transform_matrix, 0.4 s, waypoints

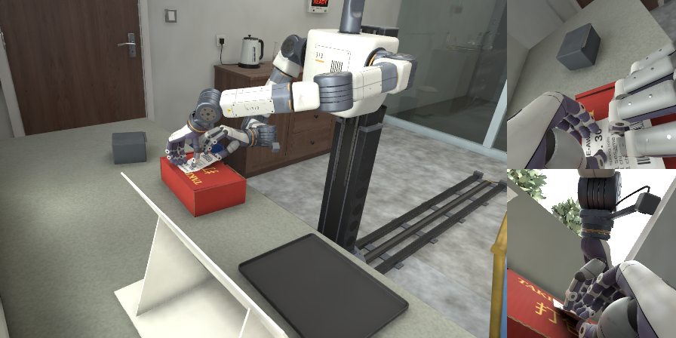R 590 -41 912, 82 -10 -56, 55 -7 83, 21, tips 15 27 124, 21 64 125, 4 63 125, -13 64 121, -27 66 109. L 656 -57 895, -1 3 -100, -30 95 4, 26, tips 15 -27 124, 21 -67 125, 4 -68 125, -12 -70 122, -27 -72 109. Base. Camera 1142 823 1366, -58 -69 -44, -78 62 6
right matrix: 0.120 0.554 0.824 0.590 0.993 -0.068 -0.099 -0.041 0.001 0.830 -0.558 0.912; gripper: 0.021; thumb: 0.015 0.027 0.124; index: 0.021 0.064 0.125; middle: 0.004 0.063 0.125; ring: -0.013 0.064 0.121; little: -0.027 0.066 0.109
left matrix: -0.955 -0.295 -0.013 0.656 -0.296 0.955 0.034 -0.057 0.003 0.036 -0.999 0.895; gripper: 0.026; thumb: 0.015 -0.027 0.124; index: 0.021 -0.067 0.125; middle: 0.004 -0.068 0.125; ring: -0.012 -0.070 0.122; little: -0.027 -0.072 0.109
base: 0.000 0.000 0.000

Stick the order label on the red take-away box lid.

right matrix: 0.119 0.554 0.824 0.590 0.993 -0.066 -0.099 -0.041 0.000 0.830 -0.558 0.912; index: 0.021 0.064 0.126; ring: -0.012 0.064 0.121; little: -0.028 0.065 0.110
left matrix: -0.955 -0.296 -0.011 0.657 -0.296 0.955 0.034 -0.055 0.000 0.035 -0.999 0.885; gripper: 0.031; thumb: 0.015 -0.024 0.124; index: 0.021 -0.071 0.126; middle: 0.004 -0.069 0.126
